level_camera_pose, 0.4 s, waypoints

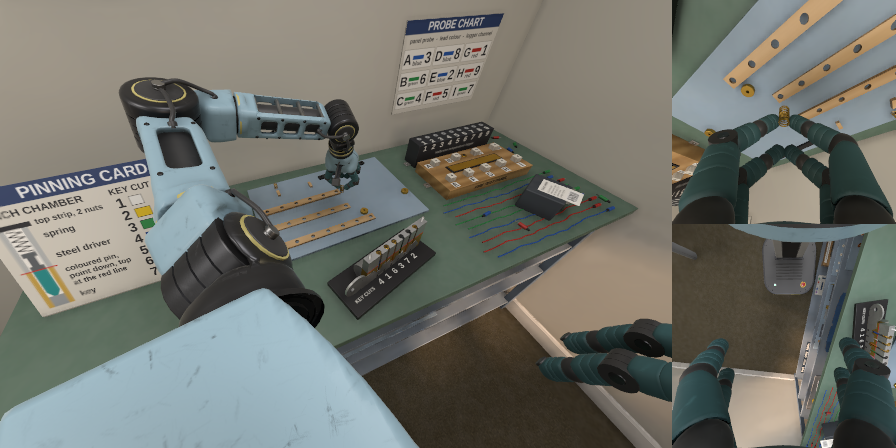R 220 213 -1, 0 100 0, -51 0 86, 112, tips 19 -66 131, 19 66 131, -19 66 131, -19 -66 131. L 21 437 580, 6 94 34, -98 -1 20, 7, tips 18 12 130, 19 -12 130, -19 -6 129, -19 8 129. Base. Head 59 47. Camera 578, 0 73 68, 100 0 0
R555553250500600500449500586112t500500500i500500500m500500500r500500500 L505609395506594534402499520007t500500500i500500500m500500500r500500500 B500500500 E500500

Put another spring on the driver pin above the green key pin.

L525603372522594526424500565000t500496499i500506498m500501499r500498499
